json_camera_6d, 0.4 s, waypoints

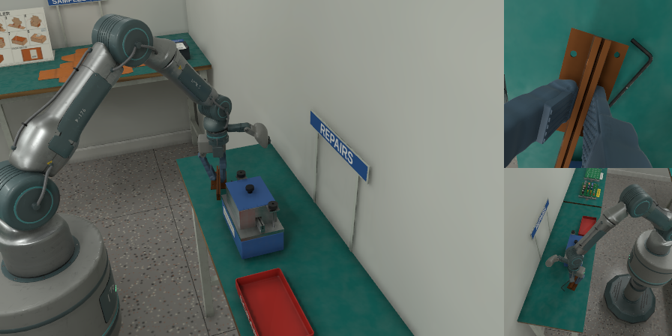R -101 29 1539, 3 85 53, 100 -6 3, 11. Base. Camera 898, -3 -85 -53
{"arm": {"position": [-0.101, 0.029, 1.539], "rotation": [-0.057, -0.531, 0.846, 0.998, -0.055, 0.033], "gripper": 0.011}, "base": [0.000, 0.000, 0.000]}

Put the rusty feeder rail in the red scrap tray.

{"arm": {"position": [-0.100, -0.048, 1.474], "rotation": [-0.066, -0.528, 0.847, 0.997, -0.062, 0.039], "gripper": 0.007}, "base": [0.000, 0.000, 0.000]}
